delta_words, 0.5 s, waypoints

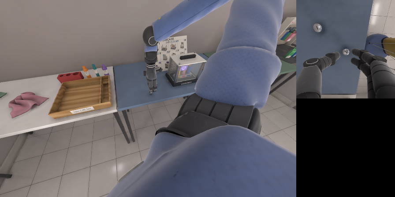R 19 524 572, 1 100 -4, 27 -4 -96, 33, tips 0 -28 177, 15 27 178, -15 27 178. Base. Head -47 48. Camera 594, 0 75 66, 100 0 0

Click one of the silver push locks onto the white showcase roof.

R left 1 down 30 tipaway 0 open 1t500500500i500500500m500500500 B500500500
